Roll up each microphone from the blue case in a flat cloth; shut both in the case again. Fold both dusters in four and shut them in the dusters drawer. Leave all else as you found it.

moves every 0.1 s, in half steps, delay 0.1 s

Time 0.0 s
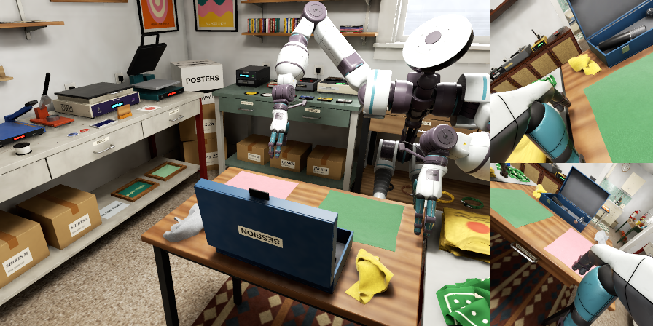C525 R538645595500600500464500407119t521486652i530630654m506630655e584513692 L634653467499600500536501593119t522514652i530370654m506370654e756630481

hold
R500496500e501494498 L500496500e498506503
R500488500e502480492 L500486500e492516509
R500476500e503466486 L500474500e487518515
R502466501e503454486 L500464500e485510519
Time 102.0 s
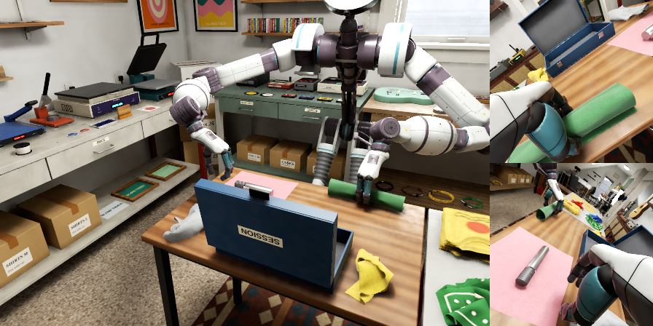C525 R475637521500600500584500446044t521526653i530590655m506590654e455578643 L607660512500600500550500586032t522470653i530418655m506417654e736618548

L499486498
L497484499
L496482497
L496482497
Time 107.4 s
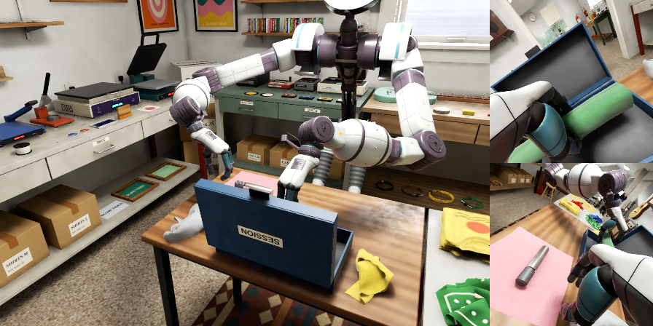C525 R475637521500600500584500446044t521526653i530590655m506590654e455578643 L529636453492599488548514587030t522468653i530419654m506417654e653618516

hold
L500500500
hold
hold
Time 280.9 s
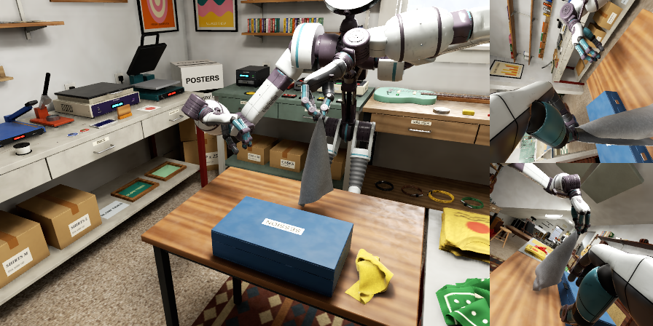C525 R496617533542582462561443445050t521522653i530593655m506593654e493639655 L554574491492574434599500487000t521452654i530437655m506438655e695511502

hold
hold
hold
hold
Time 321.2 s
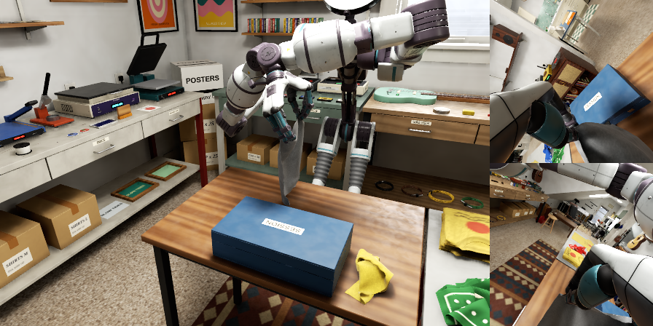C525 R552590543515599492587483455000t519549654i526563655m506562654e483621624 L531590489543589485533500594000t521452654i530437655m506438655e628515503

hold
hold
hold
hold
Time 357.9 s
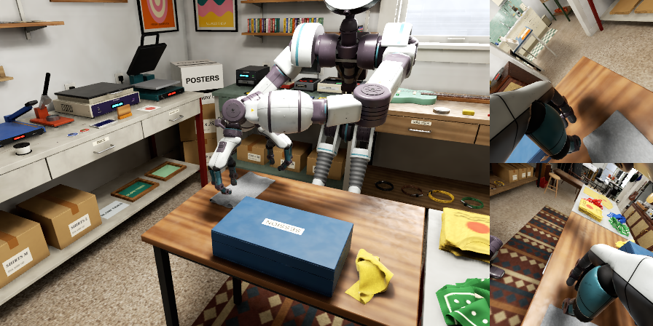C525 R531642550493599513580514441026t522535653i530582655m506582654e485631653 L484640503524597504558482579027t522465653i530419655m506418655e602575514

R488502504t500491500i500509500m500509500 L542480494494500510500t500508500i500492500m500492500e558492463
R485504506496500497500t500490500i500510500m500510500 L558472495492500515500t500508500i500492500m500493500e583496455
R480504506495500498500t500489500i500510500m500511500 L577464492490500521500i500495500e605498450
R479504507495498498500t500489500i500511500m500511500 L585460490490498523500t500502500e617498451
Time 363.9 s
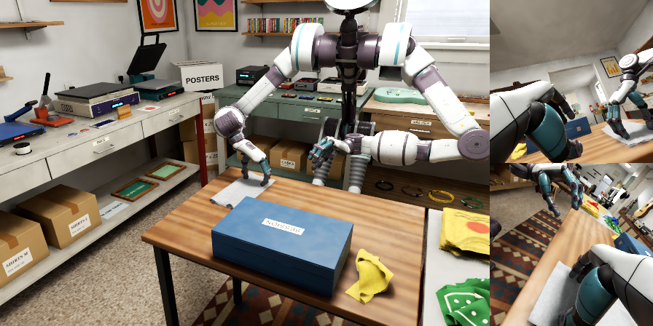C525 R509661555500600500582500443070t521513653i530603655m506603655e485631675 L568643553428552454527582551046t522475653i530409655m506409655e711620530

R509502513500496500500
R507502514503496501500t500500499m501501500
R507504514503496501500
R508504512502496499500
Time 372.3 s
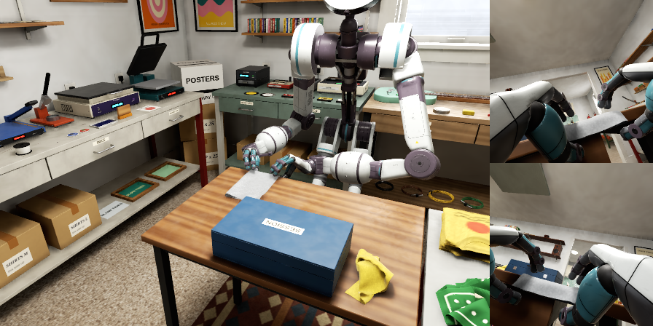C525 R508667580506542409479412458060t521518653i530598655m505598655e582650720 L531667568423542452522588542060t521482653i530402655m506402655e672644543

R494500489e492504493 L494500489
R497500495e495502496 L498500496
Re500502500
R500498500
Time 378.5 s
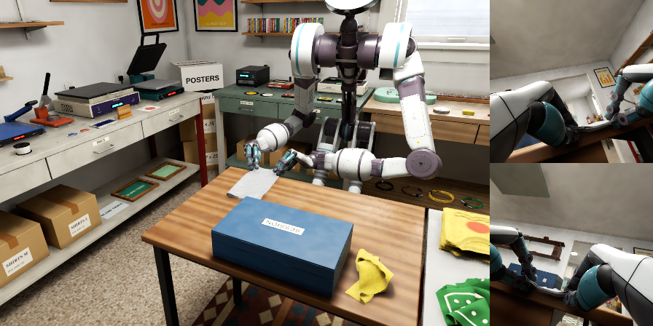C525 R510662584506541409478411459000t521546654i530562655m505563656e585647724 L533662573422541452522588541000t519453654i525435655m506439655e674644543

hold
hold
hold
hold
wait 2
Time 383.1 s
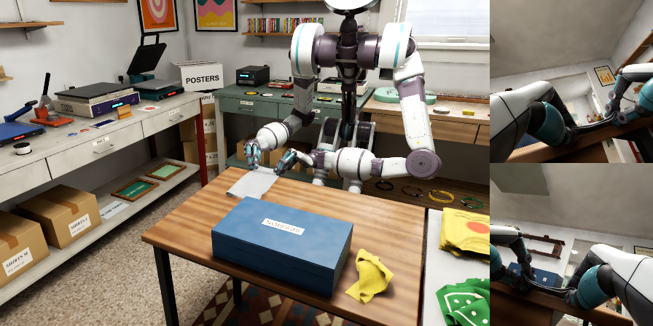C525 R510661584506543410477413457000t520548654i528565655m506562655e584647725 L533661572423544453523587544000t519453654i525435655m506439655e674645544

R494460488518498491500e410462562 L495462487518500491500e502488486
R491460487520500490500e386450568 L493458486519500488500e500486482
R488454481520500490500e362438564 L490456480520500490500e496484479
R490460480520500490500e346426559 L491460482520500490500e495488482
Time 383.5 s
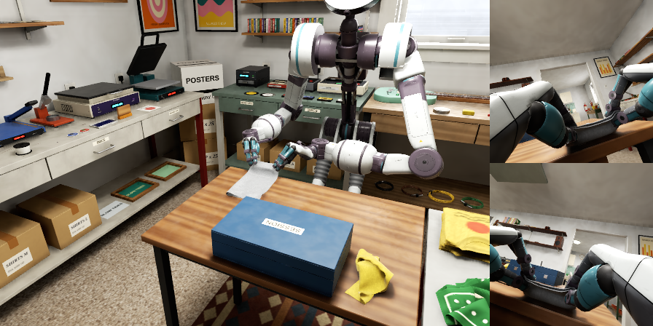C525 R509654582510553416472420446000t520548654i528565655m506561655e567640736 L532654570426554459528580554000t519453654i525435655m506439655e675642541

R490464480516500492500e343422545 L493466481518500491500e494488485
R492472484514502493500e347416532 L494472483514500493500e495490487
R492476484512502494500 L494476485512500494500e494490488
R494474483511500494500 L493476486512500494500e491490487
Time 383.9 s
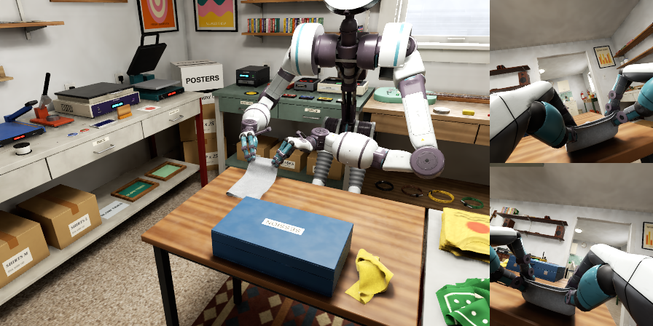C525 R507648579513562423467429437000t520548654i528565655m506561655e536624746 L530648567430562466532571563000t519453654i525435655m506439655e674640538

R493478481511500494500 L492478484512500494500
R491480482512500496500e353392477 L491482482512500494500
R491480482513500495500e363392465 L492480480512500494500
R491478478514500493500e366388450 L491478478514500493500
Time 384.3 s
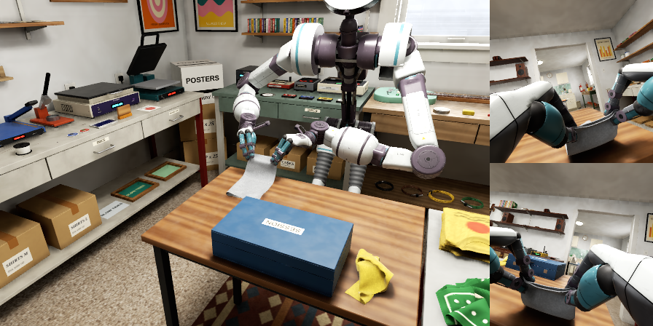C525 R505644576516567428465436432000t520548654i528565655m506561655e505604744 L529644564433568471535564569000t519453654i525435655m506439655e672638535

R488478472516500492500e369384435 L490476476516500492500
R485476467519500493500e374376421 L485476472518500491500
R482478464520500492500e384372411 L483478466520500490500
R483478462522500491500 L483480462519500488500
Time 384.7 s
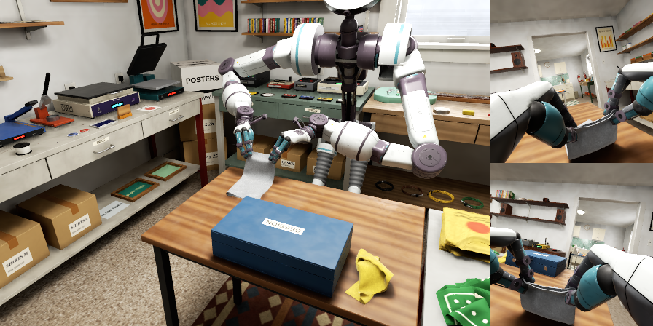C525 R503640570520574436462446425000t520548654i528565655m506561655e480581733 L526640559436574479538553575000t519453654i525435655m506439655e670635531

R482480460521500489500 L482480460519500488500
R482484460521502489500 L483484462521500489500e483474475
R481486458520500490500e438372384 L482486460521500489500e484472472
R480488456520500492500e448366374 L481490458521500489500e484472474
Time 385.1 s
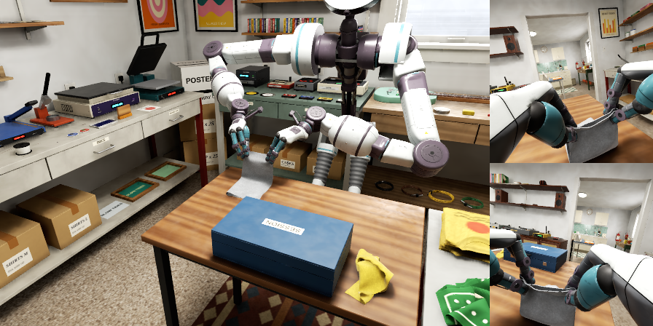C525 R500636563526581447458461418000t520548654i528565655m506561655e462557712 L523636552442581491542539582000t519453654i525435655m506439655e666630526

R480492456522500491500e463368371 L481494458521500489500e484474477
R480496456522500491500e474376372 L481494458521500489500e485474479
R477496456520500490500e487386374 L481496458520500490500e485476479
R480502456521500489500e497396376 L479502459520500490500e485476481
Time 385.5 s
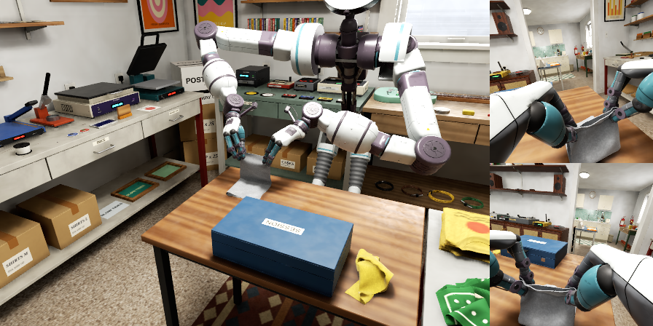C525 R496635555532586460456476414000t520548654i528565655m506561655e454532688 L519635544449586503544524586000t519453654i525435655m506439655e663625522

R480504456522500491500e506408380 L479506459521500489500
R480506456522500491500e512418384 L479506459521500489500
R481512458520500492500e516432388 L482512460521500489500
R480516461520500490500e520444395 L482514460520500490500
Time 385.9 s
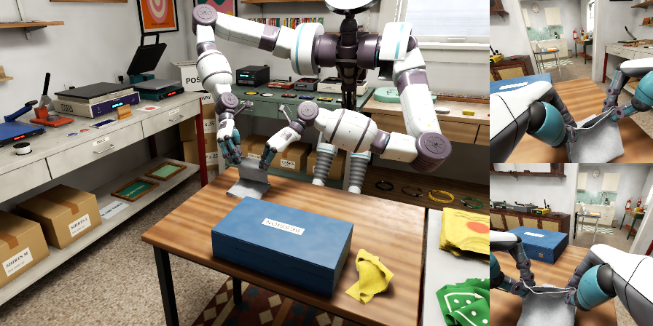C525 R492637547539588472455492411000t520548654i528565655m506561655e454514665 L515637537455588515546507589000t519453654i525435655m506439655e660620518

R481518463521500489500 L483518462520500490500
R481522463522500491500 L482520464521500489500
R483522462522500491500 L482522464521500489500
R484528465520500490500 L484528465520500490500
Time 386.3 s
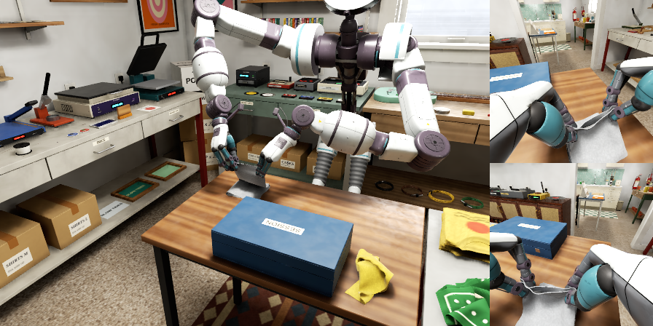C525 R488641540545588485455508411000t520548654i528565655m506561655e458505646 L512641530462588528546491589000t519453654i525435655m506439655e657618516

R484530465520500490500 L485532467520500490500
R484534470520500490500 L485534472521500489500
R485532472520500490500e509518439 L486534473521500489500e479492499
R488534477520502492500e503526453 L490534476520500490500e484492499
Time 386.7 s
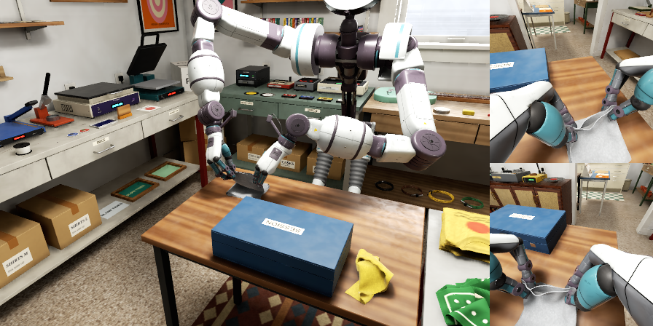C525 R485647534552585498456524413000t520548654i528565655m506561655e461506631 L509647524469586541544475586000t519453654i525435655m506439655e653617516

R490532480519502493500e500532464 L492532480516500492500e484496499
R493526486513500495500e500528473 L494526488512500494500
R494518492507500496500 L496518493507500496500
L498506496504498498500
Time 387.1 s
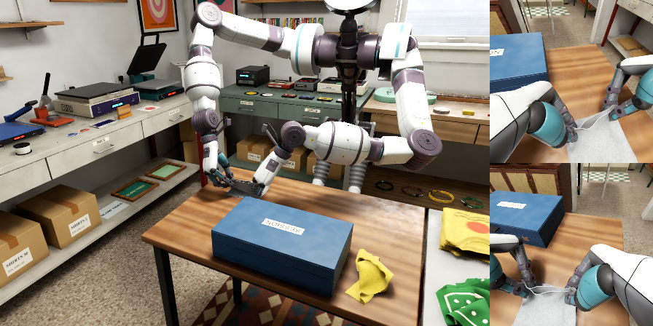C525 R484653531556582507458536417000t520548654i528565655m506561655e461512624 L508653521474582551543463582000t519453654i525435655m506439655e650616516

L501502497
R500500500500500500500
hold
hold
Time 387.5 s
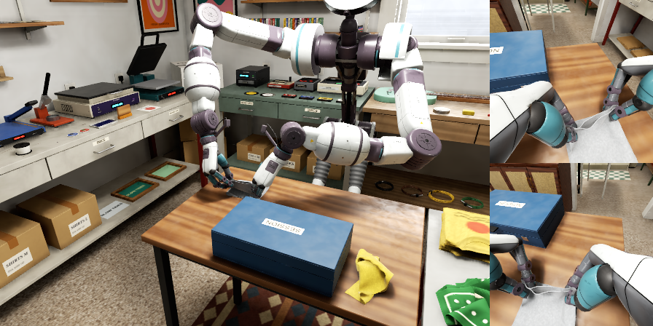C525 R484653531557582508458537417000t520548654i528565655m506561655e461513623 L508653520473582551542462582000t519453654i525435655m506439655e649616516

R500500500
hold
hold
R500502500 L500502500
R500504500498500501500 L500504500498500501500
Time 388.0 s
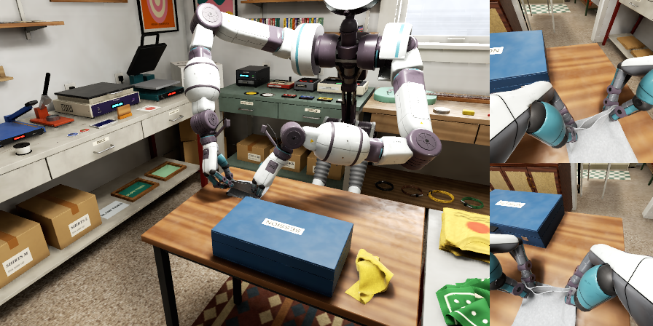C525 R484653531557582508458537417000t520548654i528565655m506561655e461513623 L508653520473582551542462583000t519453654i525435655m506439655e649616516

R499510498496500502500e492514511 L499508498496502502500
R499514498495500503500 L499512498495502503500
R499518498495500503500 L499514498493500504500
R501518497493500504500 L500516500493500504500
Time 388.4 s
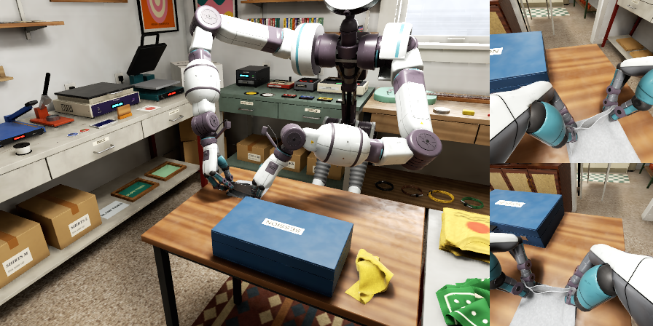C525 R483655530556583506457534416000t520548654i528565655m506561655e460516624 L507655520473583549543465583000t519453654i525435655m506439655e650617516

R501514497 L501512497495500503500
R501510497496502502500e495510507 L501508497496500502500
R499504498e495512507
Re497506504 L500502500
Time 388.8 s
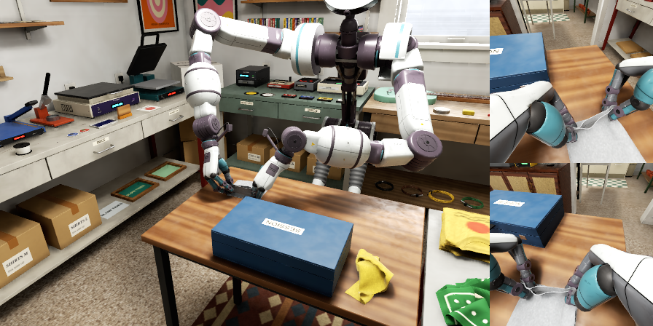C525 R484658530554584503456531416000t520548654i528565655m506561655e459518624 L507657519471584546544469584000t519453654i525435655m506439655e651618517

hold
hold
L500500500
hold
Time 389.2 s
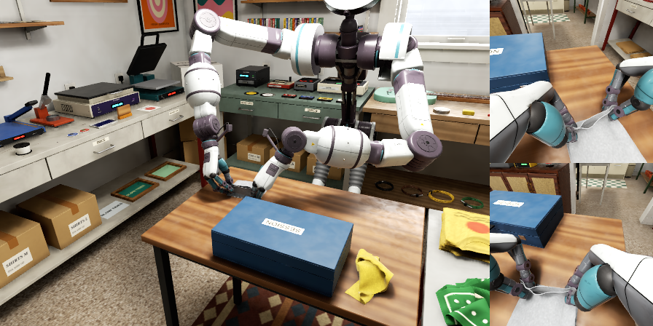C525 R483658530554584503456531416000t520548654i528565655m506561655e459519625 L507657519471584546544469584000t519453654i525435655m506439655e651618517

hold
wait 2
R499500498500498500500t504525490i501483493m501493496 L499498498t505474490i503519493m501508496
R498500496t503513495i502495497m500502498 L497498495t504486495i503508497m500498498
R497500495t501495498i501509499m500514500 L495498494t503504498i504493499m500487499
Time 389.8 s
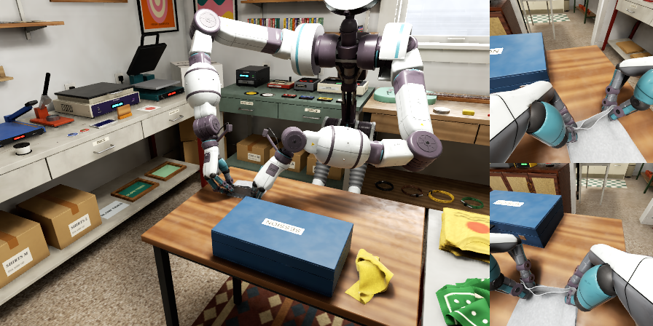C525 R483658530554584503456531416000t520548654i528565655m506561655e459519625 L507657519471584546544469584000t519453654i526435655m506439655e651618517

R496500493t500487500i500513499m500515500 L495500494t502512499i502483501m500487499
R496500493t500484501i500515500m500516501 L497500495t501513500i502483500m500484501
R497498495t500490501 L499500494t500510500i501488499
R497498495i500504500m500504500 L497498495t500503500i501497499
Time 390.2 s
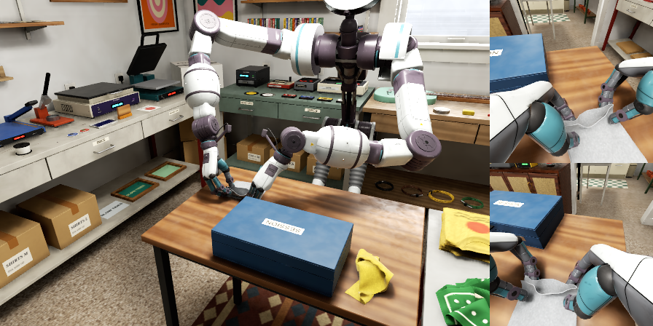C525 R483658528554584503457531415019t521538653i530578654m506577654e458520625 L506657518471584546544469584019t522463653i529422656m506424654e650618517

R496498493 L496498493
R495500491i500499500 L495498491
R494500489 L494500489
R493500486 L493500486
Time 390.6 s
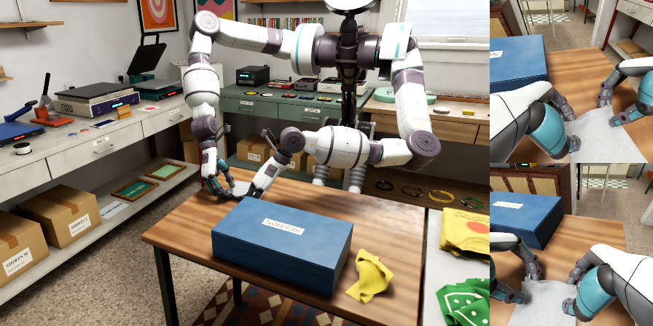C525 R482658527554584503457531415027t521534653i530582655m506581654e458520624 L506657517471584546544469584027t522466653i530418655m506419655e649618517

R492500484t500501500 L492502484
R491500482 L491500482
R490496480 L488496481
R490492480 L490490480e492486493
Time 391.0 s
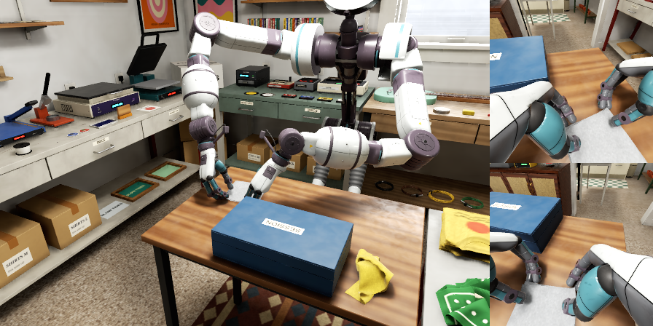C525 R481658524554584503457531415026t521535653i530581655m506581654e458522623 L504657514471584546544469584027t522466653i530419655m506419655e648617516

R492486484 L491484482e492484493
R493474486e497496508 L493474486e494484492
R494464489e496492518 L494468489e494486492
R495460496e496488522 L496460493e496484488
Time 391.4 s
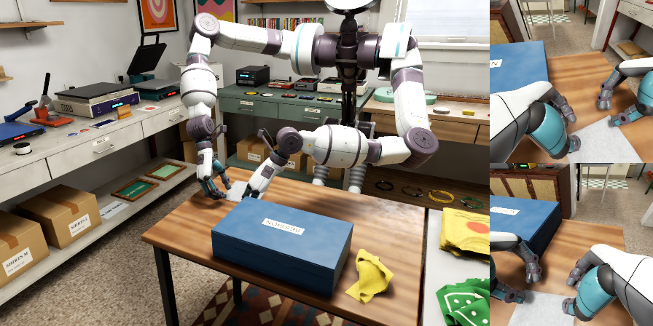C525 R479655520554584503457531415026t521535653i530581655m506581654e458522623 L502654510471584546544469584027t522466653i530419655m506419655e646614515

R498462496 L498462496e497484490
R499474498 L499474498e499490494
Le501496497
hold
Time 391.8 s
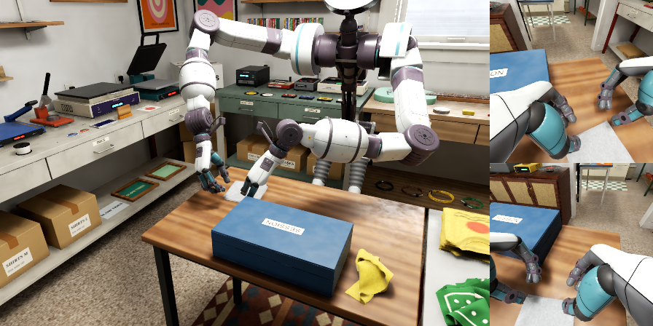C525 R478648519554584503457531415026t521535653i530581655m506581654e458519626 L502647509471584546544469584027t522466653i530419655m506419655e645611513

hold
hold
L506492499498500501500t500503500i500497500m500497500
L512482498494500501500t500506500i500494500m500493500
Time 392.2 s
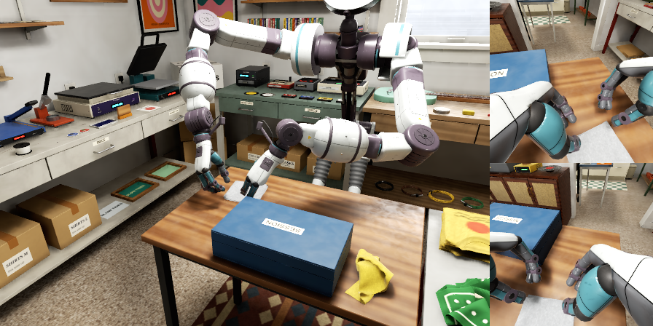C525 R478648520554584503457531415026t521535653i530581655m506581654e458519626 L502647509471584546544469584027t522466653i530419655m506419655e645611513

R502500499 L524462494489500501500t500507500i500493500m500493500
L534448492485500501500
L548438484482502500500
L557440480481502498500e550464474
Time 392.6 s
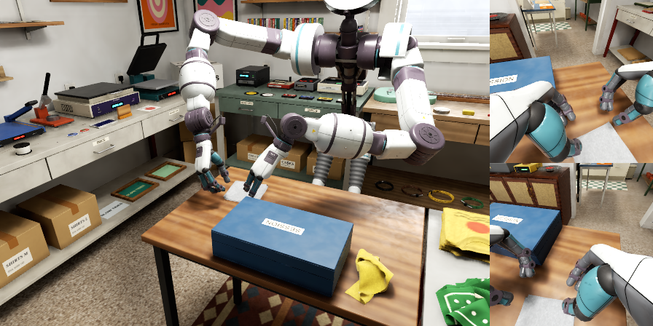C525 R478648519554584503457531415026t521535653i530581655m506581654e458519626 L506640508470587540544475586041t522472653i530411655m506411655e649609511

L566450471483502498500e557464475
L571464463487502496500e561468480
L576478456487502493500e566474484
L579482452487502493500e567472486
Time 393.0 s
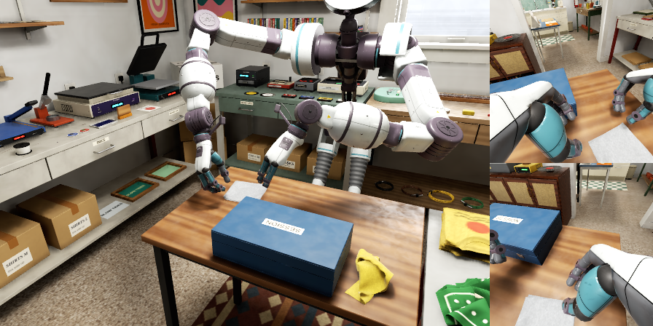C525 R478648520554584503457531415026t521535653i530581655m506581654e458520626 L519630502472591529544486588042t522473653i530411655m506411655e660603507

L579484452487502493500
L582484453489502492500
L581484452489502492500
L581484452487502493500e571470497
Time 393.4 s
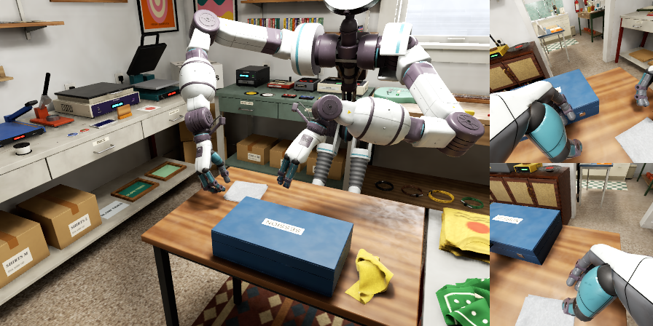C525 R478648519554584503457531415026t521535653i530581655m506581654e458519626 L535627492476595521545492589042t522473653i530411655m506411655e675598505

L579484452487502493500e571468497
L579484452487502493500e570468500
L579490452489500492500e567472504
L577492449489500492500
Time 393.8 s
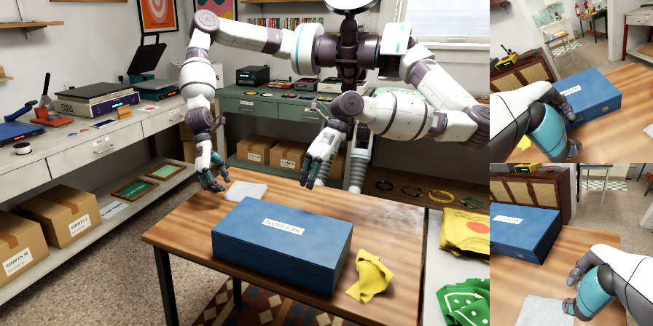C525 R478648520554584503457531415026t521535653i530581655m506581654e458520626 L551624482481597513546497589042t522473653i530411655m506411655e689592504

L574498444491500491500
L573504440494502492500
L570506435495500491500
L570508435495500491500e547476507
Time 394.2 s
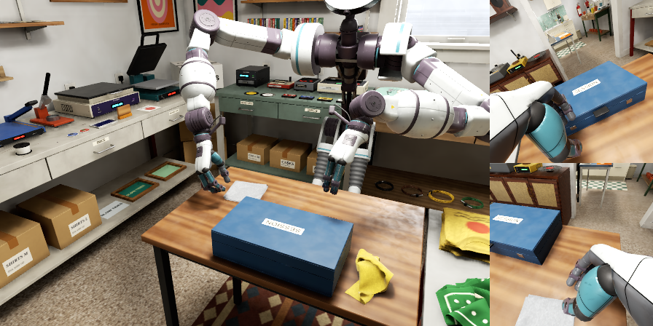C525 R478648520554584503457531415026t521535653i530581655m506581654e458519626 L567623471486599506546501589042t522473653i530411655m506411655e701588506

L568510436495500491500e542474508
L567510434495500491500e540478508
L569508433495500491500e537482510
L568510436495500491500e534484509
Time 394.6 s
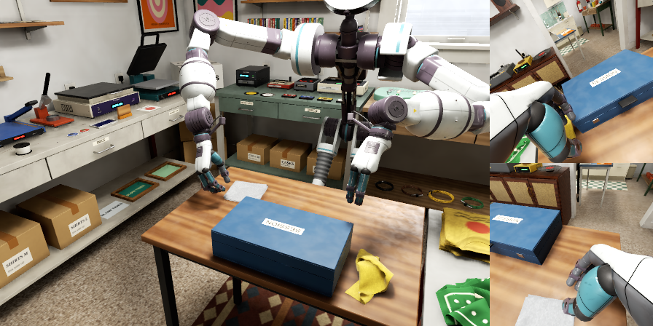C525 R478648519554584503457531415026t521535653i530581655m506581654e458519626 L581625458492600504546500589042t522473653i530411655m506411655e710583508

L562508441495500491500e530484509
L552506448496500493500
L537504463497500495500
L524504476
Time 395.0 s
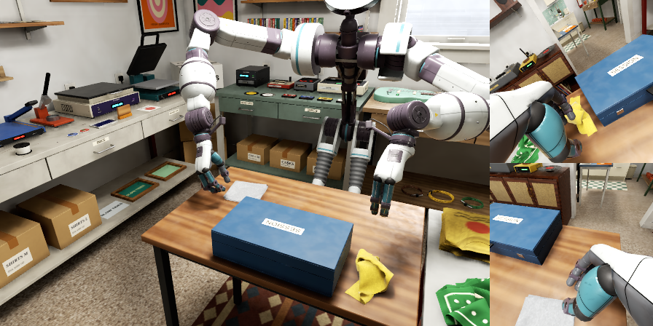C525 R478648519554584503457531415026t521535653i530581655m506581654e458519626 L594627446498600501546500589042t522473653i530411655m506411655e716580510

L512502489
hold
hold
hold
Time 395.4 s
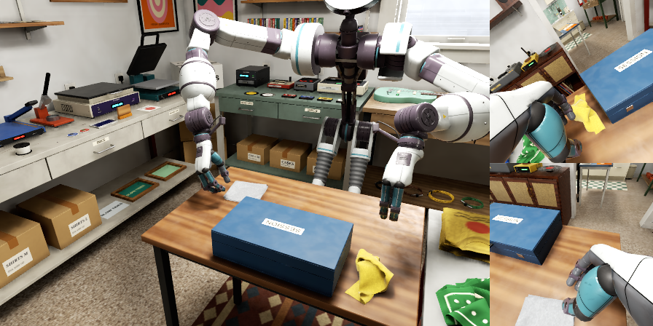C525 R478648519554584503457531415026t521535653i530581655m506581654e458519626 L597627443499600500546500589042t522473653i530411655m506411655e717580510

L496506500498502501500t500501500i500499500m500499500
L494516497498506501500
L488534495496514502500
L484548490495520503500
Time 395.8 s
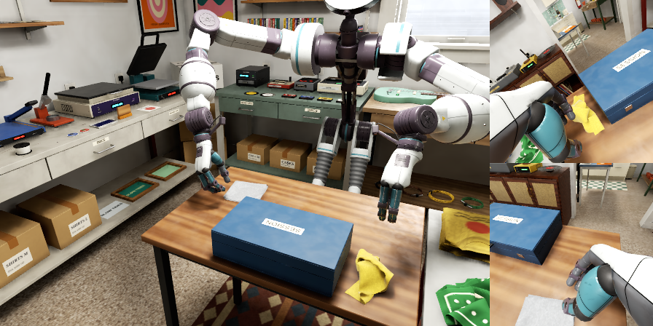C525 R478648520554584503457531415026t521535653i530581655m506581654e458519626 L596629442499600499548501587043t521474653i530410655m506410655e717580511

L481564490493526504500
L479570486491528505500e496520505
L478574489492526506500
L481574490494524505500
